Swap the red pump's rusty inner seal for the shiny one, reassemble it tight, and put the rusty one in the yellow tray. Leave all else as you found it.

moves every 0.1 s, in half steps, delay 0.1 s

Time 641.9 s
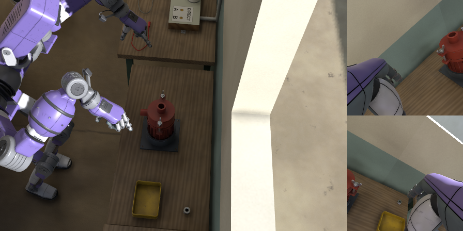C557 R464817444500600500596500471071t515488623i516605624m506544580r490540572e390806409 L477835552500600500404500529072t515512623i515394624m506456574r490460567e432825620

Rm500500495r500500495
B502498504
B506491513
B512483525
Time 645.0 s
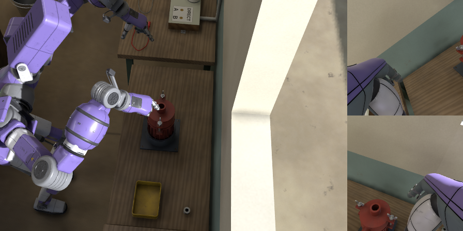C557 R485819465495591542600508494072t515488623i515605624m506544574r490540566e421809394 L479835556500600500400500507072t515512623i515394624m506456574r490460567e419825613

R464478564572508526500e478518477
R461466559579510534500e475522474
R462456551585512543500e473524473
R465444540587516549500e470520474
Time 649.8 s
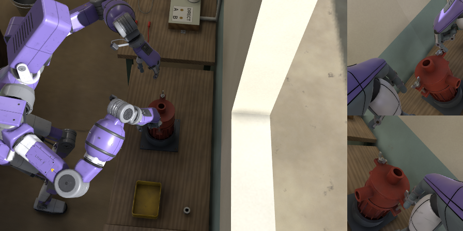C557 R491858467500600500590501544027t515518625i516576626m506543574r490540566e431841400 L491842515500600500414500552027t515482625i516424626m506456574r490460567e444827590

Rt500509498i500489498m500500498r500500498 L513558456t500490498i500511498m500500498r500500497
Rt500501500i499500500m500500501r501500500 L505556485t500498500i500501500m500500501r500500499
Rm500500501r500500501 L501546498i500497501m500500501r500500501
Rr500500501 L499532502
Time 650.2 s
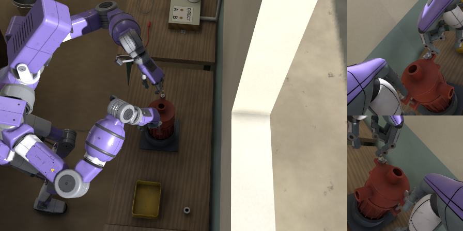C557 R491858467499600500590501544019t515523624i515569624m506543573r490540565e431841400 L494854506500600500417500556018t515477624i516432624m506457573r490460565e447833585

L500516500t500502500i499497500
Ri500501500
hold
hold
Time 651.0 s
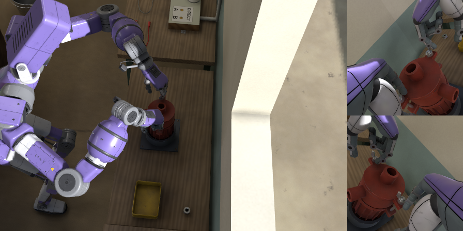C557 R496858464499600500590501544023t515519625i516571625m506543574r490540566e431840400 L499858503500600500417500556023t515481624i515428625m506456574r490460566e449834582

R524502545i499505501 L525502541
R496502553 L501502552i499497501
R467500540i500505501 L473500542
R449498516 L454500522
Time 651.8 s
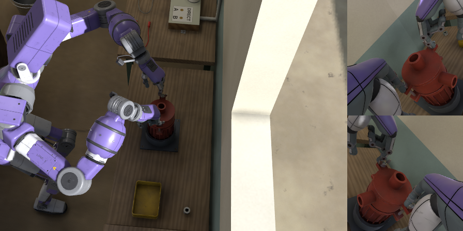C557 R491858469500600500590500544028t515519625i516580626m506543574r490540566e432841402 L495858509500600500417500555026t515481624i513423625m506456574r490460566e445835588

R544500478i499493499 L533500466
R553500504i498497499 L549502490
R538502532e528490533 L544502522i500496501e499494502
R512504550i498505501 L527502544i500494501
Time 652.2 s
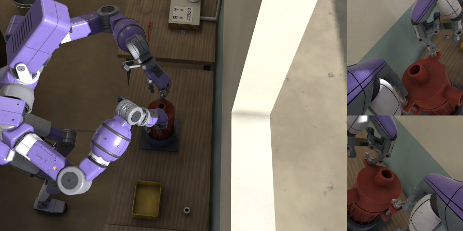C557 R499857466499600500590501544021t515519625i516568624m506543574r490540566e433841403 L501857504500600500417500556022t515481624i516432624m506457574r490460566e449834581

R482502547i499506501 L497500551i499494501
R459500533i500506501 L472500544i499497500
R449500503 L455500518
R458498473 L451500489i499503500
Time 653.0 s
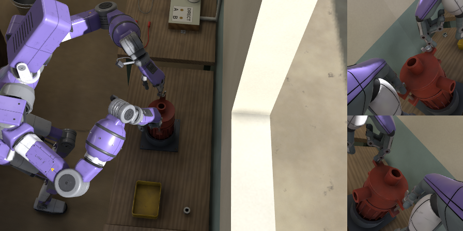C557 R493857466500600500590500544025t515519625i516574626m506543574r490540566e431841400 L495857506500600500417500556024t515481624i515428625m506457574r490460566e446834586

R547502518 L547502497
R528502544i498504500 L542502525i500496500
R497502551i499506500e518492524 L522500544i499495500e487496528
R470500543i499507500 L497500551i498494500
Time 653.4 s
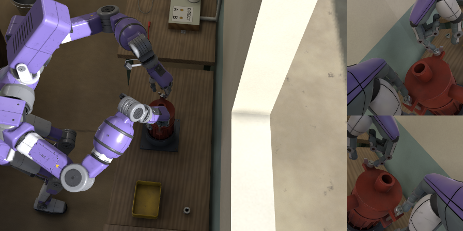C557 R500857470500600500590500543023t515519625i514570625m506543574r490540566e435840405 L503857506500600500418500557023t515481624i517429625m506456574r490460566e449834581

R453500517i500504500 L469500539i498497500
R452500487i501500500 L453500517
R472500462i502496500 L454498486i500504500
R498500451i502493500 L467498463i501506500
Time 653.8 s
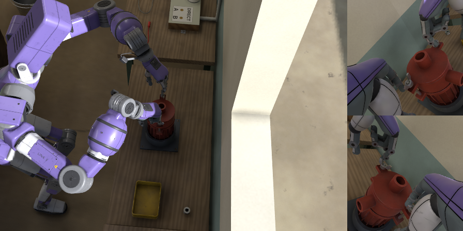C557 R492857471500600500590500544028t515519625i514581625m506543574r490540566e434840403 L497857512500600500417500556028t515481624i514420625m506456574r490460566e445834589

R527500458i501492500 L494500452i501507500
R547500475i499493500 L517500451i502507500
R549500504 L536502469i502504500
R539502529i498501500 L551502499
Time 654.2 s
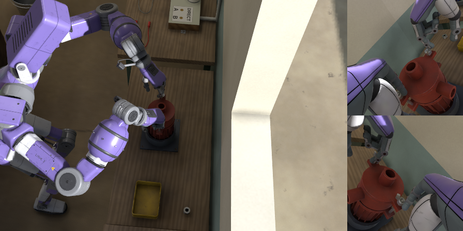C557 R497857465500600500590500544022t515519625i517569625m506543574r490540566e432841401 L497857504500600500417500556022t515481624i515430625m506457574r490460566e448834583

R515502546i498505500 L542502527i500496500
R486502548i498510501 L520500546i499495500e485496529
R458502535i499510501 L491500552i498493501
R449506510i500508501 L467500540
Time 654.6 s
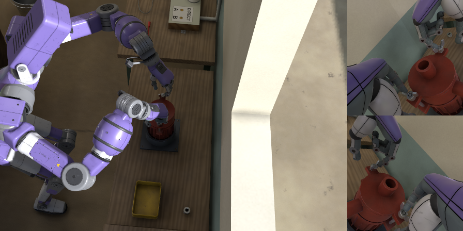C557 R498856472501600500590499543024t515519625i514572625m506543574r490540566e436840406 L503857509500600500417500556025t515481624i516425625m506456574r490460566e448834583

R463504478 L454500513
R483500453i501496500 L453498484i500504500
R513500452i501493499e482494476 L470498460i501506499
R541500462i500492499 L495500448i501507499
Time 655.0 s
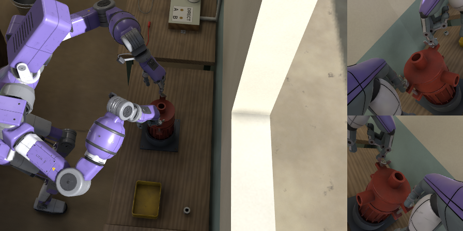C557 R491857468500600500590500544028t515519625i516580626m506543574r490540566e432841401 L495857511500600500417500556027t515481624i513421626m506456574r490460566e445834589

R553500491i499495499 L524500455
R546500520 L544502473i501500500
R519500539i500500501 L543502504
R494498542 L531500528i500497501
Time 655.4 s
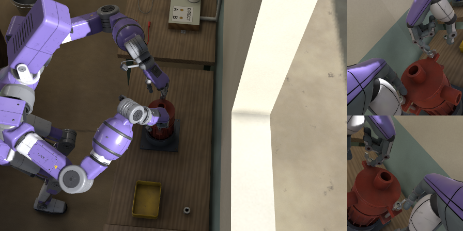C557 R500857468500600500590500544024t515519625i515573625m506543574r490540566e434840404 L500857503500600500417500556023t515481624i515428625m506456574r490460566e449834581

R487498528 L513498525
L503498509
L500500500
hold
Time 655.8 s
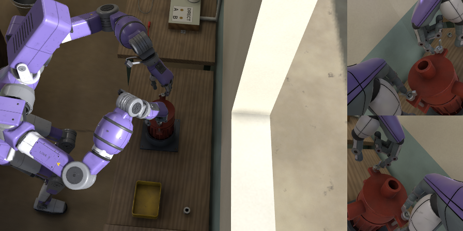C557 R499857472500600500590500544025t515519625i516574626m506543574r490540566e436840407 L503857507500600500417500556025t515481624i515426626m506456574r490460566e448834583

R502500501t500503500i500496500 L502502499t500497500i500504500
R517506507504500495500t500509500i500490500 L516506488497500495500t500492500i500509500e501500496
R529512513505500491500t500512500i500486500 L525512478495500490500t500488500i500513500
R520510502504500493500t500512500i500487500 L512510483t500489500i501513500
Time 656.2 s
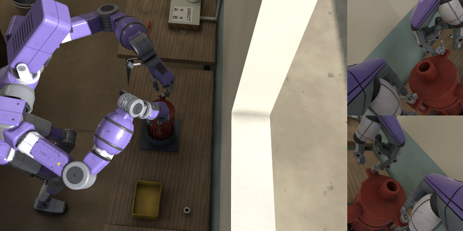C557 R501857473502600501590497544016t515524625i516568626m506543574r490540566e436840407 L505857506502600499417503556017t515476624i515431626m506456574r490460566e449834582

R503504489t500505500 L492504491497500497500t500490500i501507499
Rt499501499i500497499 Lt500500499i500503499
Rt500504498i501495498m500500499r500500499 L496500499t501497498i500504498m500500498r500500498
Rt500505498i501492497m500500497r500500497 Lt501494497i501510496m500500497r500500497
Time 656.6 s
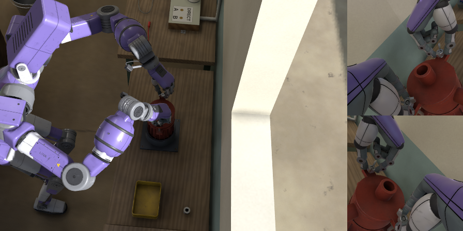C557 R502858472505600503590495544006t515531624i516559626m506543574r490540566e436842406 L505858504505600497417506556006t514469624i516440625m506456574r490460566e449835582

Rt500503499i501495498 Lt501497499i501505498m500500497
Rt500505499i501494498m500500497r500500497 Li501503499m500500497r500500497
Rm500500497r500500497 Lt501497500m500500497r500500497
Rm500500497 Lm500500497r500500497
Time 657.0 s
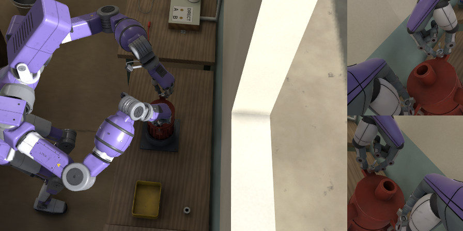C557 R503858472505600503590495544005t516531624i516558625m506544571r490540563e436842406 L505858504505600497417506556005t515469623i516441625m506456571r490460562e449835582

Rm500500497r500501497 Lm500500497r500499497
Li500504499m500500497
R499500498500498500500m500500497 L498500499500498500500
R499498498500484500500 L498500499500484500500
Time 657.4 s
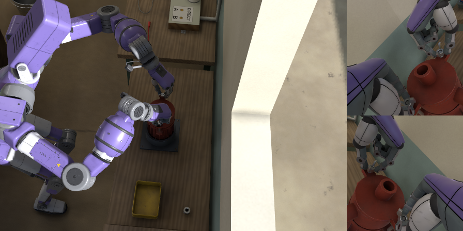C557 R502858472505600503590495544005t516531624i516558625m506544568r490541559e436842406 L505858504505600497417506556005t515469624i516441625m506456567r490459559e449835582

R501498498500470500500i501493498r500501499 L498498499500470500500
R501498498500462500500t500506499i501491498m500500499 L499496498500464500500i501505499
R499496498500460500500t500507498i501490497m500501498r500501498 L501496498500460500500t501496499i501506499
R501492498500460500500t501509497i502489496r500501498 L501494498500460500500t501495498i501507498m500500499r500499499
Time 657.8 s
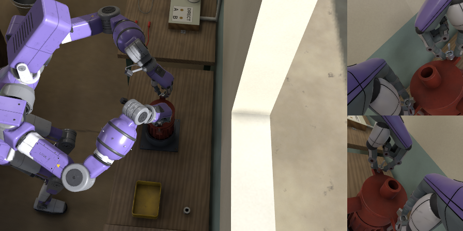C557 R502858472504600503578495563005t516532624i516559626m506544566r490542558e435842406 L505858504505600498407506536005t515469624i516441625m506456566r490459559e449835580

R501486498500464500500t500510497i502487495m500501498 L498488499502464501500t501496499i501505499m500499498
R496470499501478498500t500511497i502486495 L496470501502478501500i500504499e507474485
R487458496i502487495r500500499 L488458505t501495499i501506498e500470500
R457466483500498500500t501507498i502492497m500500499 L460466523500500500500t500496499i500504498m500500501
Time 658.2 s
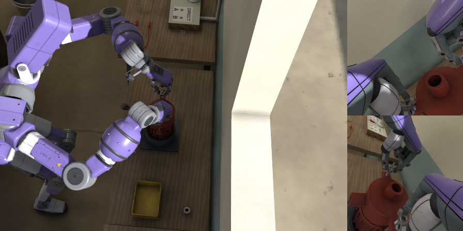C557 R502854472504600504563495577005t516531624i516557625m506545564r490543557e437841407 L505854504505600499401505516005t515469624i516442625m506455565r490458558e451831576

R427482472t501505499i501495499e460496446 L431484542t500495499i500505499m500501501
R410508465m500499501r500500501 L418506550500502500500t500494499
R410526465t501507498i501493498 L417526548t501493498i501507498
R422552468t501508498i501491497m500500501 L428552543t501492498i502509497m500500499r499500499
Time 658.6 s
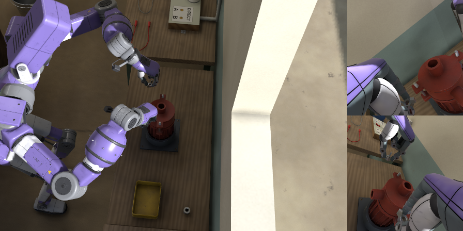C557 R487852466504600504563494577005t516531624i516558626m506545564r490543556e429840398 L490852512506600499402506517005t515468624i516442626m507456565r490458558e447830585

R435574474t501510497i501490496m500500499 L441574536t501491498i502510497m500499498
R455590482t501511497i501489496r500500499 L457592525t501492498i501508497r500499498e466538542
R472598489t501510498i501491497m500500499 L473598515t501495499i500504499r500500499
R483604495t501508498i501492498 L484604510m500500501r500500501
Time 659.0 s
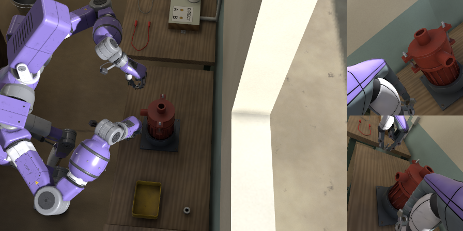C557 R474868461504600504563494577005t516531624i516557625m506545563r490543556e415847387 L479868519506600499402506517005t515469624i516442625m507455564r490457556e439837596

R492604498t501505499i501495499e467530490 L494604505
R497606497i501495498m500500501r500500501 L498608501i501506498m500501502
R501602498i501494498m500500502r500499502 L500602500
R500592500t500505499 L499590502t500493498i501508497
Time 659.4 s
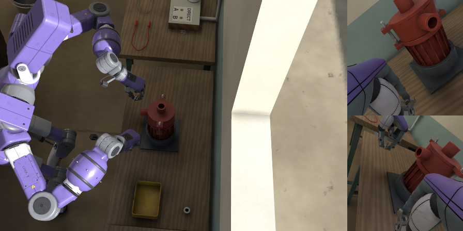C557 R473890460503600504563495577005t516531624i516558626m506545564r490543556e408855385 L477891520505600499402505517005t515469624i516442625m507456565r490457558e435848599

R500576500 L500574500t501494498i501506498e489526501
R500552500t500506498i501493498 L500552500500500500500t501493498i501507498m500500499
R500534500t500505498i501495498 L500534500t501495499i501504499
R500518500m500500501 L500518500m500499500
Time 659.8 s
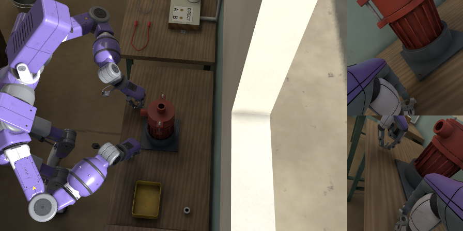C557 R473905460503600504563495577005t516531624i516558626m506545565r490542558e405861386 L477905520505600499402505517005t515469624i516442625m507456565r490457558e432855599

R500506500 L500506500i501505498m500500501
R500500500t500506499 Lr500501501
hold
Rt500504499i500496499 Lt500496499i500504499
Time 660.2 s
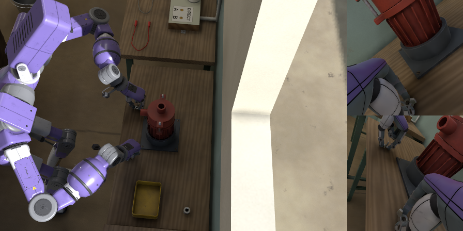C557 R473906460503600504563495577006t516531624i516558625m506545566r490542558e405862386 L477906520505600499402505517005t515469624i516442625m507456566r490458558e432856599

Rt500501500i500499500 L500498500t500499500i500501500r500499499
R500498500t500499500i500501500 Lt500501500i500499500
Rt500498500 Lt500502500i500499500
Rt500498500i500502500 Lt500502500i500498500
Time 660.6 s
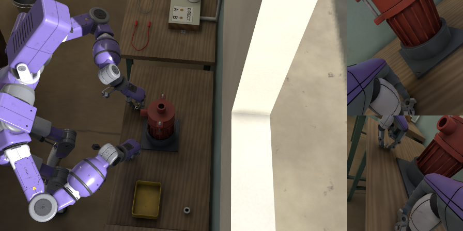C557 R473906460503600504563495577007t516530624i516559626m506545566r490542558e405862386 L477906520505600499402505517006t514470624i516441625m507456566r490457558e432856599

Rt500497500i500503500 Lt500502500i500498500
R500496500t500495500i499508500m500500501r500500501 L500496500t501505500i500493500m500500501r500501501
R500478500t500489500i499514500m500500502r500499504 L500480500t500511500i499487500m500500502r500502504
R500454500t499491500i499513500m500501504r500499505 L500458500t500510500i499487500r500502506
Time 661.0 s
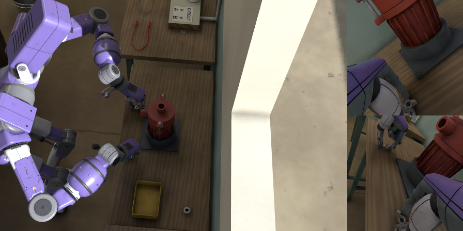C557 R473905460503600504563495577014t516525624i516564625m506545566r490542558e405861386 L477906520505600499402505517013t515474624i516436625m507456566r490458558e432856599

R500426500t499495500m500499506r500499505 L500430500t500506500m500500502r500501505
R500404500m500499505r500499504 L500414500m500500506r500500504
R500392500m500499504 L500402500e516450501
R502394501r500500502 L500400500r500500502
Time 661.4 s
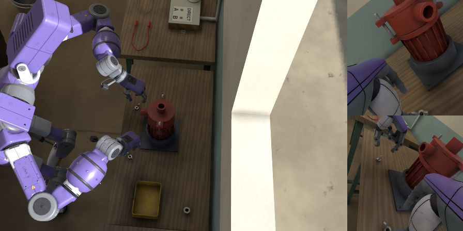C557 R473888460504600504563494577026t515518624i515575625m506544572r490540565e407856385 L477890520505600499402505517026t515482624i515425625m507456571r490459565e434851599

R504392501e532456505 L502398499m500500502
R507394504e535454509 L505400497
R517400507500502500500 L512402493
R527406508502506501500 L522402488498500499500
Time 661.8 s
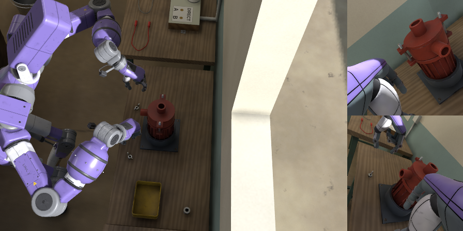C557 R474865461504600504563495577026t515518624i515575625m506544574r490540566e413848386 L478868520505600499402505517026t515482624i515425625m507456574r490459566e437840598

R529434509507518504500 L535414481489498503500
R525460508511528505500 L551430478478494504500
R525474508511534505500 L568454468472492504500e518492476
R527482506511534505500 L576482462469492505500e518506474
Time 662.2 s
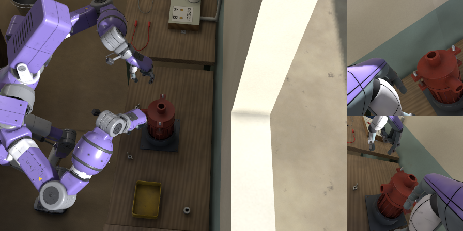C557 R479852463502600509574493566026t515518624i515575625m506544574r490540566e421842390 L487851515503599488401505514026t515482624i515425625m507456574r490459566e442833593

R531488509513534506500 L571498467467492505500e512518481
R533490510513534506500 L558510474470492503500
R532494512511534505500 L546524478480494502500
R534500510511536505500 L539538481
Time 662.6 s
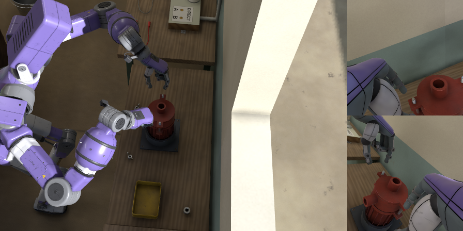C557 R486849465500598518589492544026t515518624i515575625m506544574r490540566e424841393 L501851507500594467400503507026t515482624i515425625m507456574r490459566e445836588

R534502510511534505500 L522538488
R534502510511536503500 L507534496
R529500509511534503500 L501518502
R521500506513534506500
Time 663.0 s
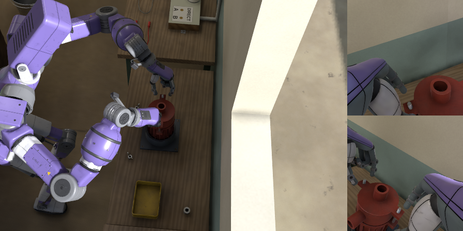C557 R493850468502597526598493519026t515518624i515575625m506544574r490540566e428841397 L505858505500594466400503507026t515482624i515425625m507456574r490459566e446840586

R517502505513534506500
R519508506511534505500
R528522511508522502500e512504516
R536534513502510501500
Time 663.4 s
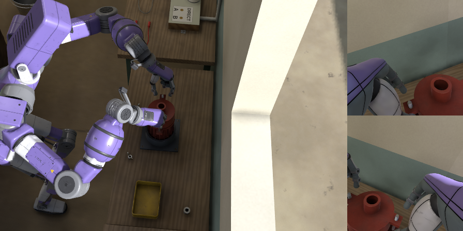C557 R498851469505594534600497494026t515518624i515575625m506544574r490540566e431842400 L505858505501594466400503507026t515482624i515425625m507456574r490459566e446841586

R527538508
R510534503
R500520500
hold
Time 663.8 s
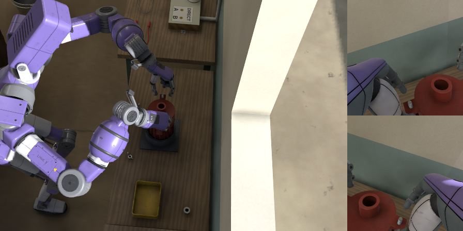C557 R502858471506594534600497492026t515518624i515575625m506544574r490540566e432845402 L505858505501594466400503507026t515482624i515425625m507456574r490459566e446840586

hold
hold
R500512500t500506500i500494500 L498512499t500494500i500505500
R498522499t500511500i500489500 L498522499t500489500i500511500
R498524499502502501500t500512500i500488500 L500524500t500488500i500512500
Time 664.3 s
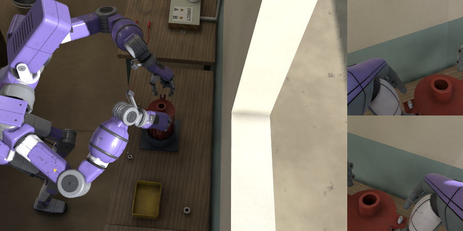C557 R502859471506594534600496492025t515519624i515574625m506544574r490540566e432846402 L505859505501594466400503507024t515481624i515426625m507456574r490459566e446841586

R500518500t500511500i501488500 L500518500t500489500i500512500
R500510500500500500500t500504500i500497500 L500512500t500498499i500504499
Rt500505498i501492497 Lt502486495i503516494m500500498r500500498
R500504500t502519493i504479492m500500498r500500497 L500504500t503473489i505528487m500500497r500500497
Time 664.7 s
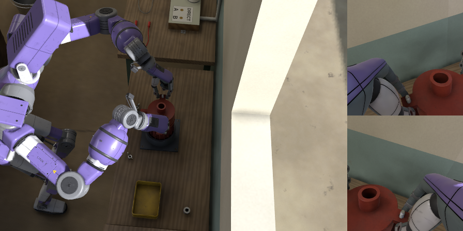C557 R502862471506594534600496491010t515529625i515565626m507544574r490540566e431848401 L505862505501594466400504507010t515471625i515436626m507456574r490459566e445843587

Rt503530487i506468485m500500497 Lt503467486i506532484
Rt503534485i506466483m500500497r500500497 Lm500500497r500500497
Ri506465483m500500497r500500497 Lt503467486i504533484m500500497r500500497
Rt503533485m500500497 Lm500500497
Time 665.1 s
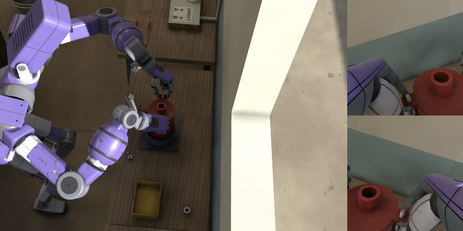C557 R502863471506594534600497491008t516531624i516563625m507544571r490540563e431848401 L505863505501594466400503506008t516470624i517437625m507456571r490459563e445843587

R500500500t504533485m500500497r500500497 Lm500500497r500499497
R500496500m500500497r500500497 L500496500
R500490500 L500490500t504467485m500500497r500499497
R500478500m500500497r500501497 L500478500
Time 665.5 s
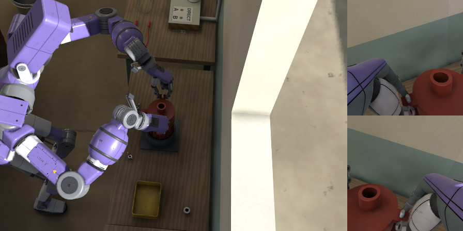C557 R502863471506594534600497492008t515531624i515563625m507544568r490540559e431848402 L505863505501594466400503507008t515469624i516437625m507456567r490459559e445843587

R500462500 L500464500m500500497r500499498
R500440500i507466483m500500497 L498440501
R498420501t504533486i507467484r500501499 L497418503e508458494
R497404510 L496404513m500499498r500499499e504450499
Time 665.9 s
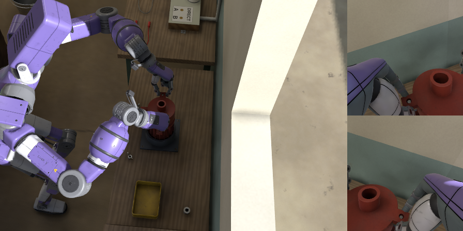C557 R502857471506594534600497492008t515531624i515563625m507544565r490541557e432845403 L505857505500594466400503507008t515470624i516437625m507456564r490457557e446840586

R492408527 L493410529e498454508
R487438557t504531486i506468485m500501499r500501500 L488438559e482474532
R482470587e534474552 L484468589e461494561
R482490601e534482560 L481490603e449504572
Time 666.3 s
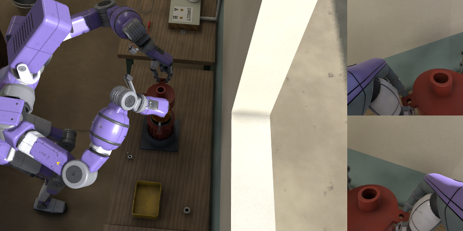C557 R501840477506594534600497491008t515530624i515563625m507544563r490542556e438836409 L504840511501594466400503507008t515470624i516437625m507455562r490457556e445832588

R479494602e533484564 L481494605e441506572
R479498598e530488567 L480498601500500500500e438508567
R480498601e528488573 L480498601e436506560
R481498599e523488576 L480498601e435502556
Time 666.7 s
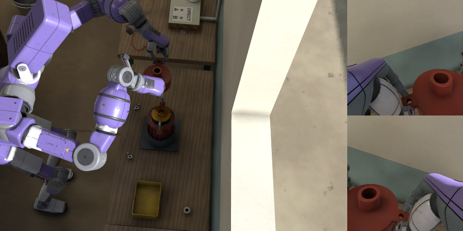C557 R497840499506594534600497491009t515531624i516563625m507545563r490543556e445832423 L500840534501594466400504506008t515470624i516437625m507455562r490456556e433833603

R481504599e520490579 L480504601
R481522590e513502567 L482524593
R482546580e509514559 L484544581
R487570557e504536537 L489568557
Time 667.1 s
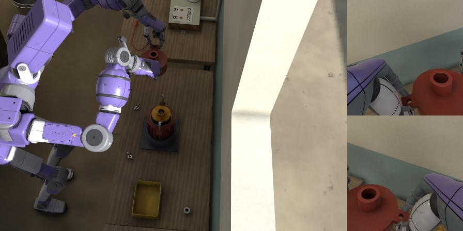C557 R493842520506594534600497491009t515530624i516563625m507545563r490543556e449831439 L496843555501594466400504506008t515470624i516437625m507455562r490456556e418834614

R492584533e499548516 L493584536
R496594513e496554501 L495596515
R499596504e492556491 L496596505
R498598499e489556486 L498598501
